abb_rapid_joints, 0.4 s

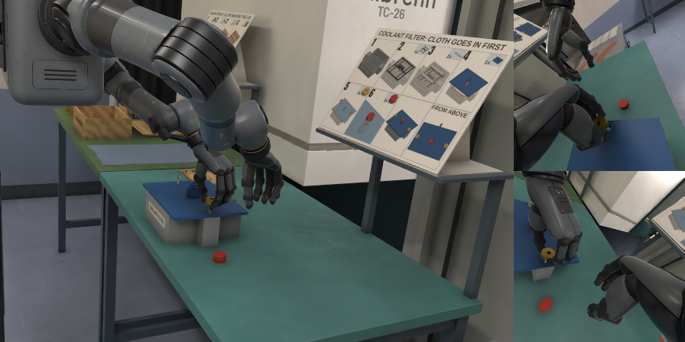R joints 35 83 -72 131 29 -34 49, 458 -182 967, 0 -1 -100, 82 58 0, 36, tips 17 21 124, 26 72 124, 6 73 125, -15 73 121. L joints 37 43 -77 119 27 -50 31, 409 -47 921, 0 0 -100, -50 87 0, 21, tips 16 -27 123, 25 -65 124, 6 -65 125, -14 -60 121. Torso joints 786. Base. Camera -104 -1200 1366, 46 84 -28, 89 -45 10
T_ROB_R: MoveAbsJ [34.6,83.3,-72.5,131.3,28.8,-33.9,48.8], vmax, fine, tool0;
T_ROB_R: g_MoveTo 35.5;
T_ROB_R: Set_thumb [16.8,20.6,123.5];
T_ROB_R: Set_index [25.8,72.3,124.4];
T_ROB_R: Set_middle [5.6,73.1,125.0];
T_ROB_R: Set_ring [-14.9,72.6,121.4];
T_ROB_L: MoveAbsJ [37.1,42.8,-76.7,119.1,26.7,-49.7,30.6], vmax, fine, tool0;
T_ROB_L: g_MoveTo 21.2;
T_ROB_L: Set_thumb [16.0,-27.2,123.0];
T_ROB_L: Set_index [25.1,-64.8,124.3];
T_ROB_L: Set_middle [5.6,-65.0,124.9];
T_ROB_L: Set_ring [-13.7,-60.0,120.7];
Set_torso [785.6];
Set_base [0.0,0.0,0.0];

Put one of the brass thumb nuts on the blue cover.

T_ROB_R: g_MoveTo 35.9;
T_ROB_R: Set_thumb [16.7,20.2,123.7];
T_ROB_R: Set_index [25.9,72.3,124.3];
T_ROB_R: Set_middle [5.6,73.2,125.0];
T_ROB_R: Set_ring [-14.9,72.2,121.3];
T_ROB_L: MoveAbsJ [36.8,42.6,-76.8,118.6,26.3,-49.3,30.6], vmax, fine, tool0;
T_ROB_L: g_MoveTo 6.2;
T_ROB_L: Set_thumb [18.0,-44.1,118.1];
T_ROB_L: Set_index [24.2,-55.4,121.5];
T_ROB_L: Set_middle [5.6,-57.8,122.4];
T_ROB_L: Set_ring [-14.2,-59.9,120.7];
